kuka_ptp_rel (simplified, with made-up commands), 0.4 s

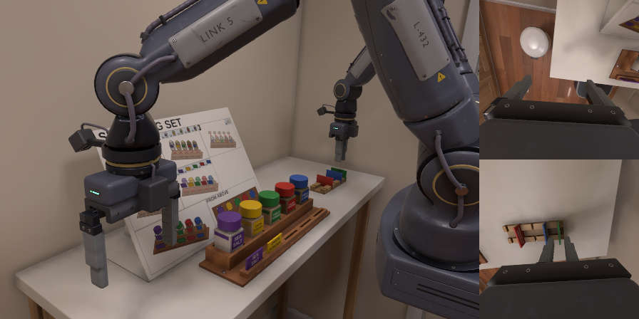R joints 0 29 -30 108 -6 38 -15, 404 -371 83, -1 1 -100, -11 -99 -1, 20. L joints 8 28 -42 87 4 57 -46, 398 515 158, 0 0 -100, 0 -100 0, 110. Torso joints 577. Base. Camera 59 808 427, 51 -81 -29, -84 -54 3

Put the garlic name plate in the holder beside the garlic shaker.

R: PTP_REL {A1 0.54, A2 0.63, A3 0.19, A4 0.01, A5 0.26, A6 -0.78, A7 -0.42}
